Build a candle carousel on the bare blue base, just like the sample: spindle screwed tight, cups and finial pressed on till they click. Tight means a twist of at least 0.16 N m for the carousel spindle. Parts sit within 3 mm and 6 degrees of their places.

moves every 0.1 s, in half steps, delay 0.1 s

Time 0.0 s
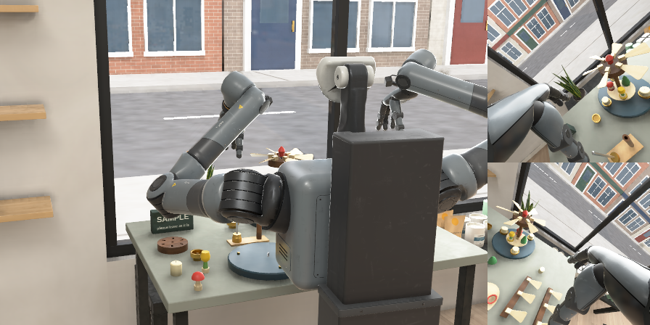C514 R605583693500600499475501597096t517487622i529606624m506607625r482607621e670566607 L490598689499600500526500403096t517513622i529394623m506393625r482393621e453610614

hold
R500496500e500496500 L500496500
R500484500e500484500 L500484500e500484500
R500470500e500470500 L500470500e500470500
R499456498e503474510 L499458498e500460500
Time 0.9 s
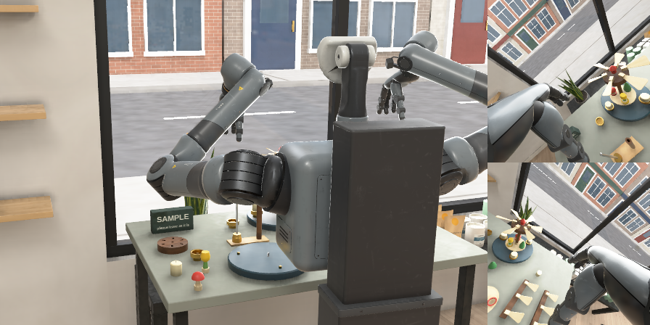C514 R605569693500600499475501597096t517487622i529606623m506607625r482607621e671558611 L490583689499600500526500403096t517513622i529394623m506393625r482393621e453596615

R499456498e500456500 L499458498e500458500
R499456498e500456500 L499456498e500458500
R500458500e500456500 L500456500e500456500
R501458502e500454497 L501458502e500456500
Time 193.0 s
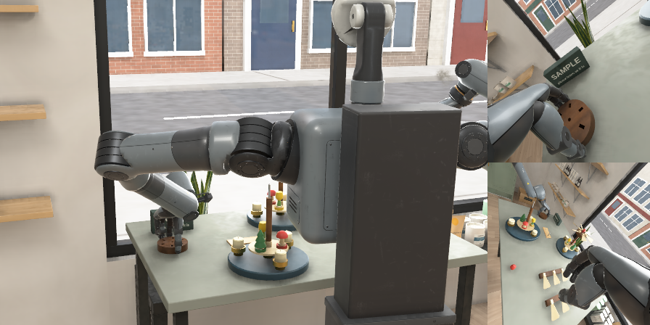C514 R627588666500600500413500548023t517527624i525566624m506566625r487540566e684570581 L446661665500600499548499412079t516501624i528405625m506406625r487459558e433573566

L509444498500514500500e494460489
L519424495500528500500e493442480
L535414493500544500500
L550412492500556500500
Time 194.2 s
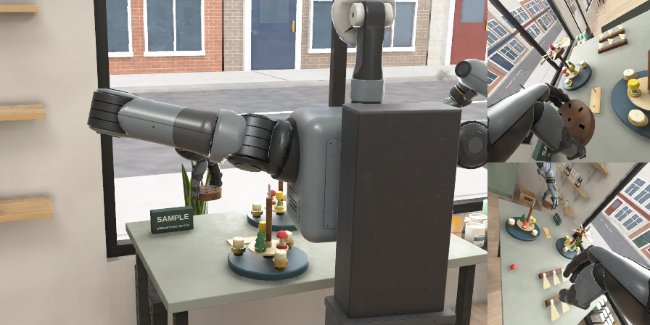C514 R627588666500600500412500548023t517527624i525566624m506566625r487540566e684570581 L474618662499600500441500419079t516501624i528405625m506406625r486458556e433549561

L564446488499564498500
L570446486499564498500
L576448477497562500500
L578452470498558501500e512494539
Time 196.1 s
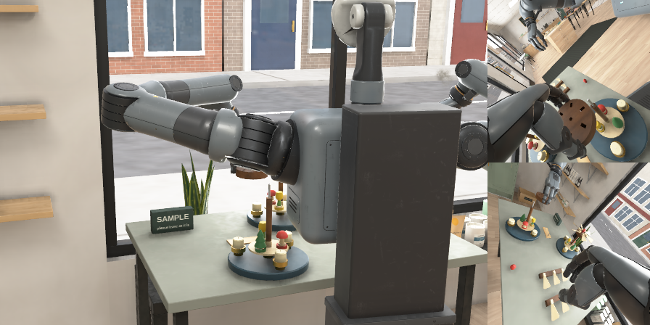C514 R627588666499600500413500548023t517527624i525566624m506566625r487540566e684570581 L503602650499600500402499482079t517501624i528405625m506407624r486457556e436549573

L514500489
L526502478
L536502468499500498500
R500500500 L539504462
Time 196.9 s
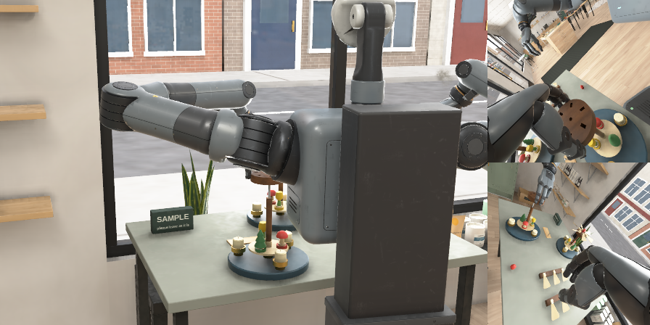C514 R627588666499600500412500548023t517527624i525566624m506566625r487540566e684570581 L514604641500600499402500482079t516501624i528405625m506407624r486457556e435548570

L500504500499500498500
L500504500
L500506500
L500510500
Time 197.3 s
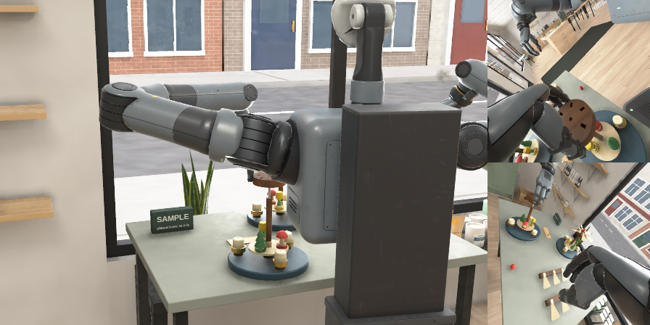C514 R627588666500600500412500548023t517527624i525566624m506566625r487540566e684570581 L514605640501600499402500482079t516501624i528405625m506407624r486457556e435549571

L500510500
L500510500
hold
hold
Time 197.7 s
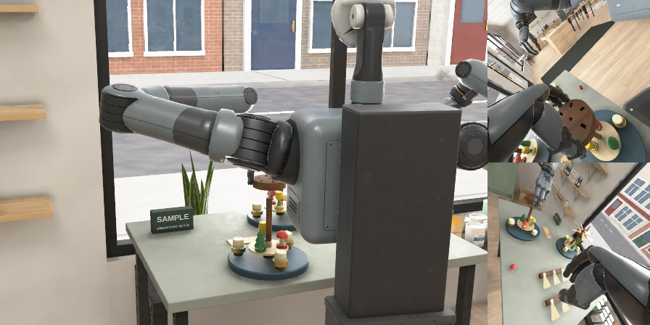C514 R627589666499600500413500548023t517527624i525566624m506566625r487540566e684570581 L514607640501600498402500482079t516501624i528405625m506407624r486457556e435549571

hold
L500514500
L500526500
L500530500
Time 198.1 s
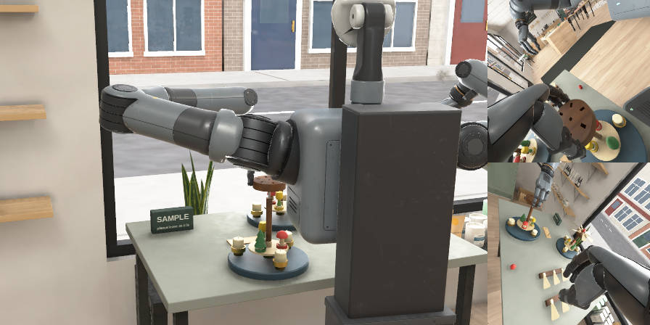C514 R627588666499600500413500548023t517527624i525566624m506566625r487540566e684570581 L514609640500600498402500482079t516501624i528405625m506407624r486457556e435550571

L500528500e501502504
L499522498
L500514500
hold
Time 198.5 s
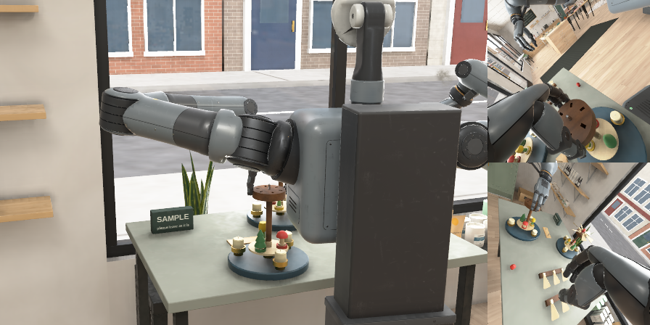C514 R627589666499600500413500548023t517527624i525566624m506566625r487540566e684570581 L514614641501600499402500482079t516501624i528405625m506407624r486457556e435551572

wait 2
R500500500 L500502500t501485501i499509501m500506500
L502500499t500495500i500503500m500502500
Lt500501500i500499500m500499500
L500500500t500501500m500499500
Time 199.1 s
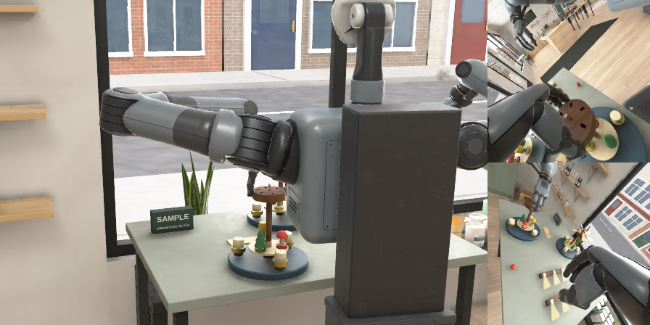C514 R627589666499600500412500548023t517527624i525566624m506566625r487540566e684570581 L514615640501600499402500482080t516503623i528405624m506407624r486457556e435551572

Lt500501500i500498500m500498500
Lt500501500i500498500m500497500
Lt500505500i500495500m500493500r500501502
Lt501506499i501494500m500492500r500501505
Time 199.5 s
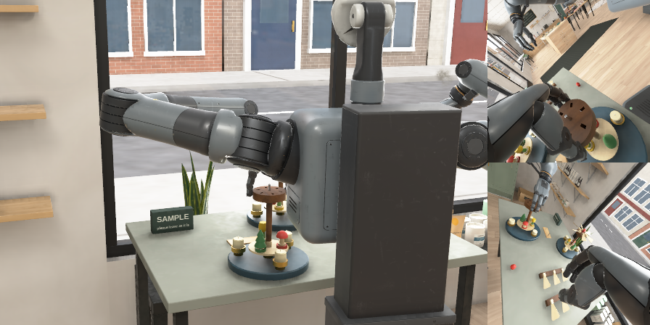C514 R627588666499600500413500548023t517527624i525566624m506566625r487540566e684570581 L514615641501600499402500482088t516506623i528401624m506403624r486457557e435551572

Lt501504500i500496500r500501505
R498500501 Lr500501505
Lr500501505
Rt500498500i500503501m500499499 Lr500501504
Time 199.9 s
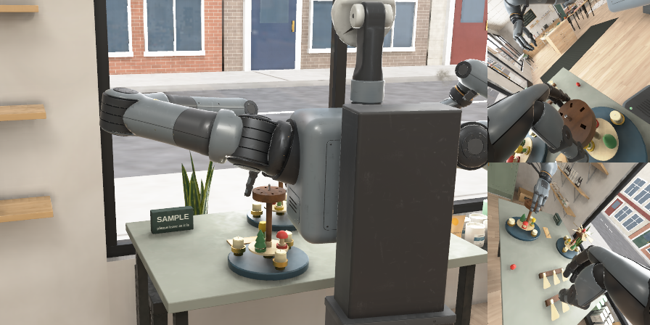C514 R627588666500600500412500548023t517527624i525566624m506566625r487540566e684570581 L514615641501600499402500482096t517510623i529397624m506397624r487459563e435551572

Rt500488502i501514503m500489491 Lr500501503
Rt500474501i503527502m500479474
Rt500467499i503532499m500480460
Rt500472496i502524496m500492465
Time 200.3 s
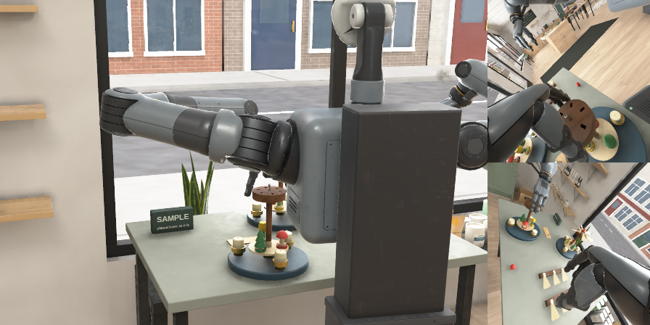C514 R627588666499600500413500548049t517504625i528593627m506545598r487540566e684570581 L514615641501600499402500482096t517510623i529397624m506397624r487460566e435551572

Rm500499478
Rm500500491
Rm500499496
hold
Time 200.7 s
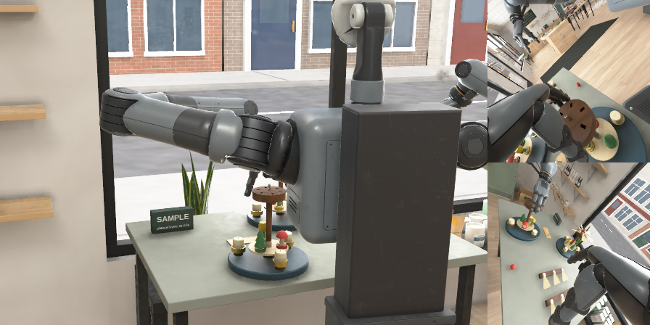C514 R627589666499600500413500548070t516488622i529605624m506544576r487540566e684570581 L514615641501600499402500482096t517510623i529397624m506397624r487460566e435551572

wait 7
Rt501502501i500499501 L499498498
R499506511500502500500t500513502i499489501 L499486498
R494516525500506500500t500518502i498484501 L499468498
R489530544500512500500t500515501i499487500 L493450500500494500500
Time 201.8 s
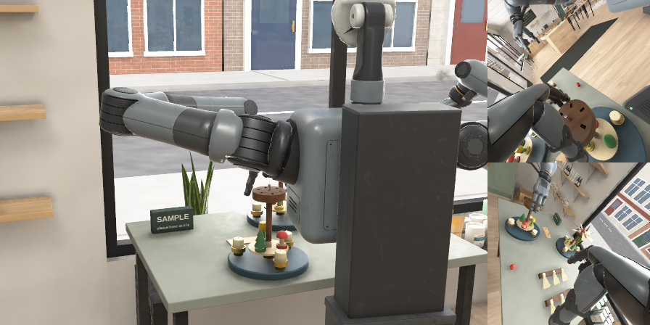C514 R627589668499600500413500549059t517495623i528598625m506544575r487540566e684568582 L514613640500600499402500482096t517510623i529397624m506397624r487460566e435550571

R485542559500520500500t500512500i499489500 L483438501500488500500
R482556572498530501500t500512500i499487500 L458436494498480501500
R484566581498538501500t500515500i499487500e487496545 L433444491498470501500
R483570586501546502500t500512500i499488500 L407458488500460500500
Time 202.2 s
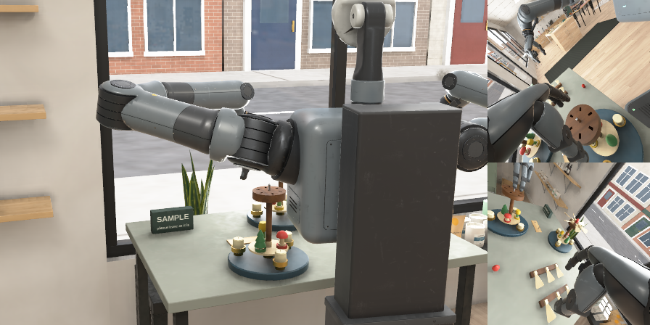C514 R624600681500600498423501564034t517512624i527581625m506544575r487540566e682562590 L508600640500600499405500470096t517510623i529397624m506397624r487460566e434544561

R480574589501550502500t500508500i499494500e478562560 L393470489500452500500
R481576587501552502500t500505500i500495500e469576562 L386482487500444500500
R479578584501552502500t500501500i500496500e464574555 L385492488500440500500
R481582580502552503500t500501500e457570553 L383498486498440501500
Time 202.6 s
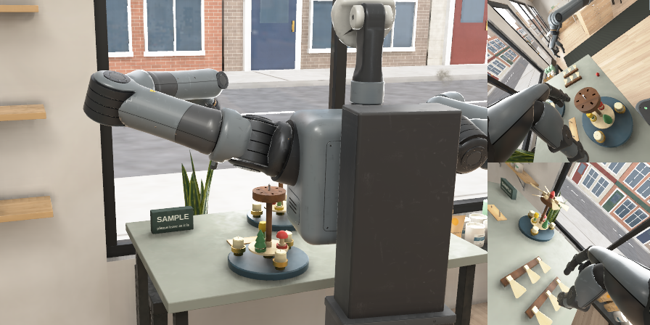C514 R620616700498600497451502587018t517523624i526571625m506544575r487540566e675577604 L484594637501600500423500436096t517510623i529397624m506397624r487460566e437538538

R483586576502550503500t501511497i499488497m500500498r500500498 L383498486498440501500
R484588568501546502500t500504499i500497499m500500499r500500501 L385496488500440503500
R485588557501540502500t500499500i500502500m500500501r500500501 L385494488500444503500
R492580539501530502500i501506502m500500501 L387488488501450502500e520492464
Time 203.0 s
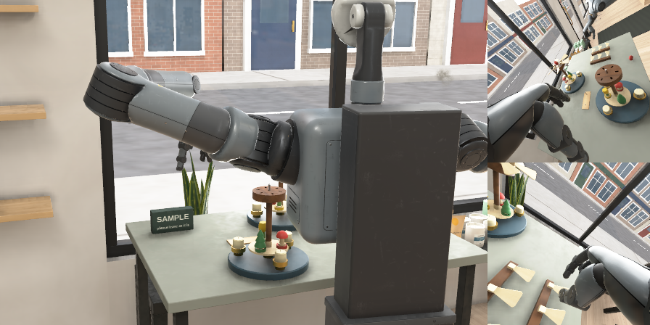C514 R616634715496600497484502599009t517529622i525564623m506544574r487540566e664590613 L459593634501600499459499409096t517510623i529397624m506397624r487460566e443533524

R494568522502520499500t500496501 L393484489501456502500
R496546511502512499500 L409482489501466502500
R498528504503506500500 L427482490498476501500
R501516502503504500500 L452486494498486501500
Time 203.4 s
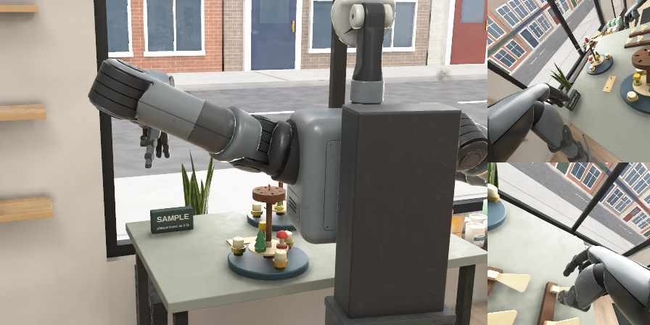C514 R615647720495600498497501600016t517524624i526569625m506544575r487540567e659596615 L438590631501600500487500401096t517510623i529397624m506397624r487460566e445532520

R500510500500502500500 L472492496
L488496497500498500500
L497498500
hold
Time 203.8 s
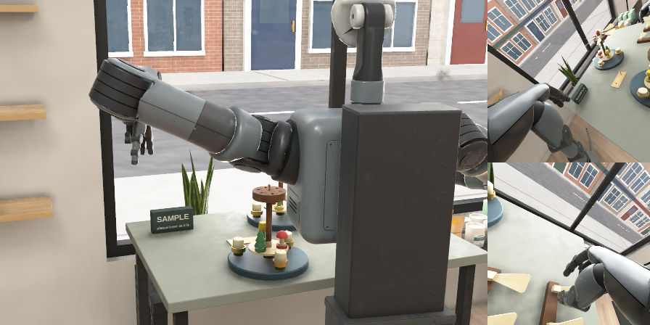C514 R615648720495600499498501600016t517524624i526569625m506544575r487540567e659597615 L432588630501600499492499400096t517510623i529397624m506397624r487460566e445532520

R500500500 L500500500
hold
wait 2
R498518501t500506500i500494500
R500538503497500500500
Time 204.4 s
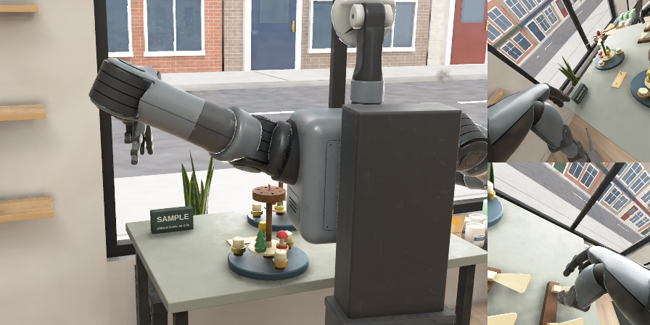C514 R615650720495600499498501600015t517525624i525568625m506544575r487540567e658597615 L432588630501600499492499400096t517510623i529397624m506397624r487460566e445532520

R500542503t500506500i500494500
R498530501497498500500t500505500i500494500
R500520500t500504500i500494500
R500512500t500504500i500494500
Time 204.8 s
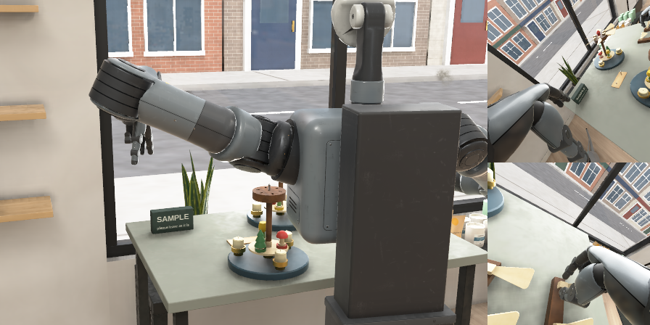C514 R615657721496600496497503600004t517532624i525560625m506544575r487540567e656600616 L432588631501600499492499400096t517510623i529397624m506397624r487460566e445532520

Rt500504500i500494500
Rt500499500i500495500
Rt500504499i499495498m500500499r500500499
Rt501508497i499492496m500500497r500500497
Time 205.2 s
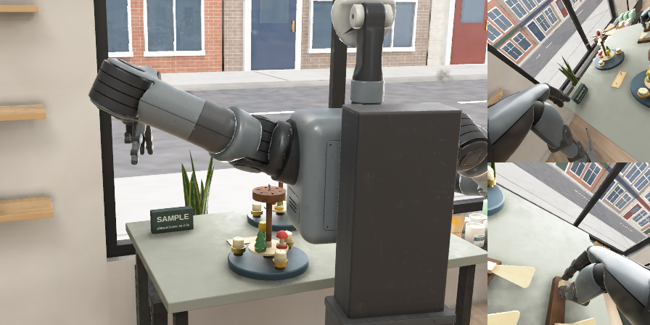C514 R615657721495600497497503600002t516532624i524556626m506544575r487540567e656600616 L432588630501600499492499400096t517510623i529397624m506397624r487460566e445532520

Rt501510497
Rt502511497i500492497m500500497r500500497
Rt502509498m500500497r500500497
Ri499491497m500500497r500500497
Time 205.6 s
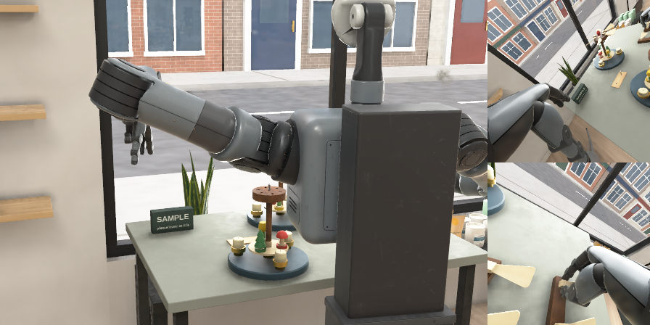C514 R615658720496600497497503600000t516534623i524556625m506544571r487540563e656600616 L432588630501600499492499400096t517510623i529397624m506397624r487460566e445532520

Rm500500497r500500497
hold
R502498499m500500497r500501497
R502484499
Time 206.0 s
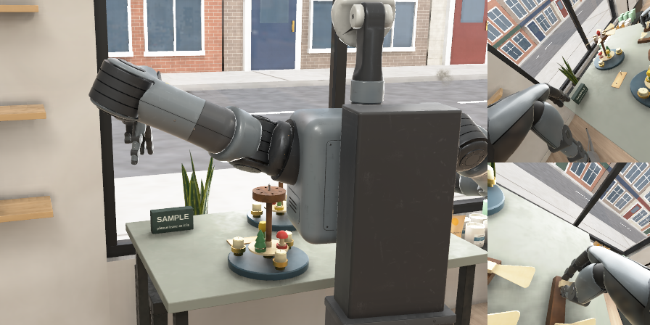C514 R615657720496600497497503600000t516534624i524556625m506544568r487541559e656600616 L432588631501600499492499400096t517510623i529397624m506397624r487460566e445532520

R500466500m500500497r500501498
R492444493
R481430485500498500500m500501498r500501499
R459422466502494499500
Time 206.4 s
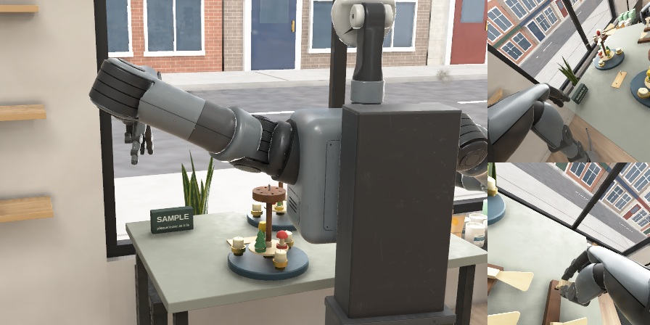C514 R613647719495600497497503600000t516534624i524556625m506544565r487542557e659597615 L432588631501600499492499400096t517510623i529397624m506397624r487460566e445532520

R437424450502492499500e518476497
R422430441500490500500
R416436436499488498500
R413442433499488498500
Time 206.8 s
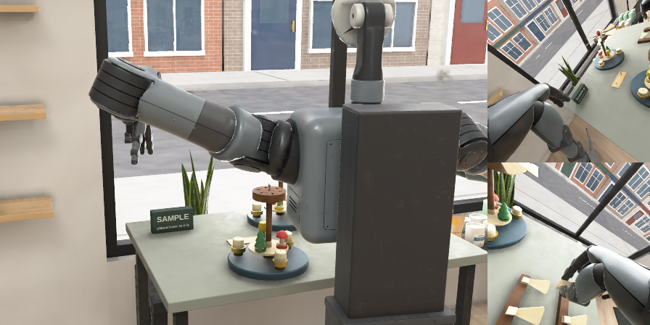C514 R598631707496600498490502599000t516534623i524556625m506545564r487542557e661593615 L432588630501600499492499400096t517510623i529397624m506397624r487460566e445532520

R412444431500486500500
R411448430500486500500
R410450428499486498500
R408450427499484498500
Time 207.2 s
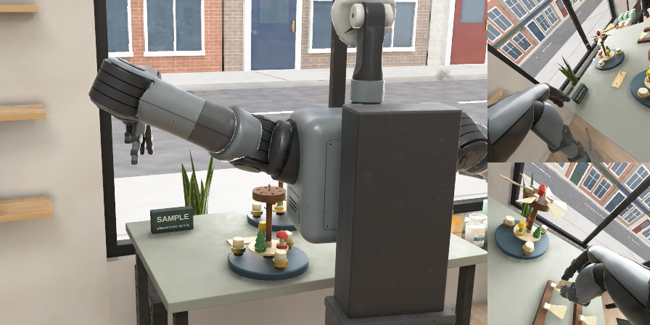C514 R579620692497600498480501598000t516534623i524556625m506545564r487542557e658593618 L432588630500600499492499400096t517510623i529397624m506397624r487460566e445532520

R410452428502484499500e467494533
R410456428502484499500
R410456428500486500500
R407456428499486498500
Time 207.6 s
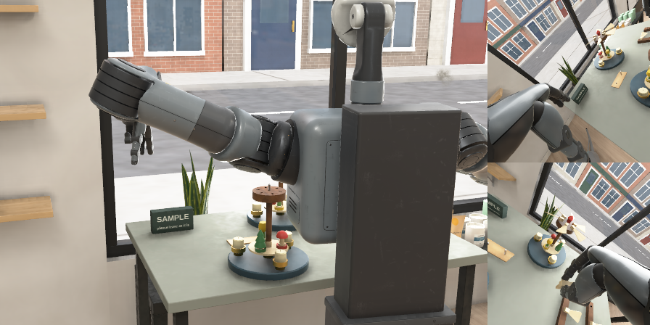C514 R559610676498600499469500595000t516534623i524556625m506545564r487542557e649592626 L432588630500600499492499400096t517510623i529397624m506397624r487460566e445532520

R407458428499486498500
R407462428500486500500
R407464425500488500500
R407470425500488500500
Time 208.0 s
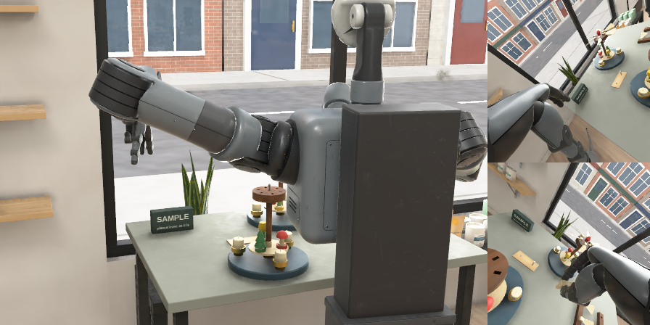C514 R539601660500600499460500591000t516534623i524556625m506545564r487542557e632591635 L432588631500600499492499400096t517510623i529397624m506397624r487460566e445532520

R411480430500490500500
R428498442500492500500
R446514456e453496508
R469520476
